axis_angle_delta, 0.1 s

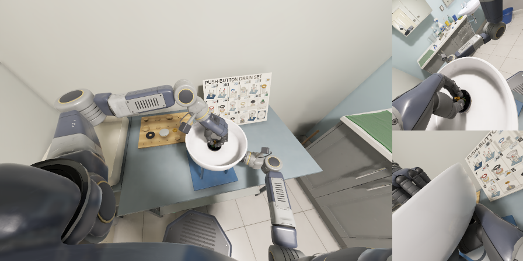R 404 5 138, -42 90 -14, 91 42 0, 15, tips 16 27 124, 16 68 125, 7 46 63, -10 43 56, -22 42 51. L 401 13 218, 0 1 -100, 1 100 1, 4, tips 18 -39 122, 23 -57 124, 6 -59 124, -10 -42 56, -22 -42 51. Base. Head 13 52. Camera 106 18 659, 60 14 -79, 23 -97 0

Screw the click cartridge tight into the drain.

right position: 0.0 0.0 0.0; rotation: -0.22 0.20 0.96 0.1; gripper: 0.0; thumb: 0.2 1.5 -0.4; index: 0.1 -1.7 -0.5; middle: 0.0 -0.1 0.1; ring: 0.0 0.0 0.0; little: 0.0 0.0 0.0
left position: 0.3 0.0 0.0; rotation: -0.01 0.00 -1.00 24.6; gripper: 0.0; thumb: -0.4 -0.9 -0.3; index: -0.1 0.4 -0.1; middle: 0.0 0.4 -0.2; ring: 0.0 0.0 0.0; little: 0.1 0.1 0.1
